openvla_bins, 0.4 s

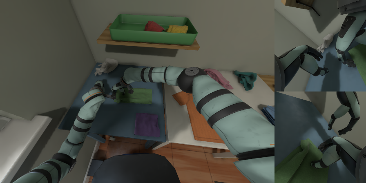R -127 18 637, -1 58 82, -100 -4 3, 46, tips 13 10 105, 18 68 105, 4 68 105. L -219 -15 584, -11 26 96, 28 93 -22, 34, tips 12 -16 104, 18 -63 106, 3 -63 105. Base. Head -3 41. Camera 1278, 1 -59 -81

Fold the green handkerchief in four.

128 129 129 128 128 128 138 128 131 128 128 125 128 128 128 128 128 128 128 128 128 128 110 128 128 128 128 128 128 128 128 128 128 128 128 128 128
